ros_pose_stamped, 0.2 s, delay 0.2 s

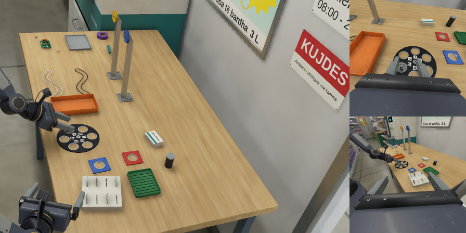R 354 -236 245, 57 78 -27, 81 -59 2, 110. L 541 222 55, 84 -9 -53, -11 -99 0, 47. Camera 126 -936 1109, 48 62 -61, 85 -49 18
right_pose: {position: {x: 0.3543, y: -0.2365, z: 0.2451}, orientation: {x: -0.708, y: -0.369, z: -0.540, w: 0.267}}
right_gripper: {position: 0.1100}
left_pose: {position: {x: 0.5412, y: 0.2219, z: 0.0546}, orientation: {x: 0.874, y: -0.048, z: 0.483, w: 0.025}}
left_gripper: {position: 0.0469}

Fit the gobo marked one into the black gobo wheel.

right_pose: {position: {x: 0.3545, y: -0.2370, z: 0.2450}, orientation: {x: -0.708, y: -0.369, z: -0.540, w: 0.267}}
left_pose: {position: {x: 0.5267, y: 0.1423, z: 0.0807}, orientation: {x: 0.885, y: -0.080, z: 0.458, w: 0.039}}
